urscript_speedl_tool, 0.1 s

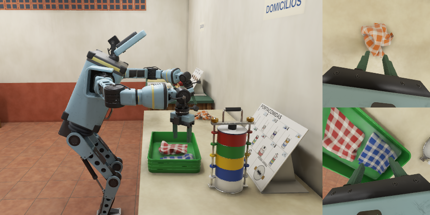R 99 449 1146, 1 100 1, 74 0 -67, 70. L 260 454 1896, 39 92 -3, -6 0 -100, 38. Base. Camera 580, 0 25 97, 100 0 0

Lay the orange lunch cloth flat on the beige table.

speedl(in_tool([0.118, -0.116, -0.018, 0.07, 0.22, -0.42]), a=5) # right
rq_move(94) # right
speedl(in_tool([-0.040, 0.043, 0.055, 0.07, 0.04, -0.15]), a=5) # left
rq_move(167) # left
set_base([0.000, 0.000, 0.00])
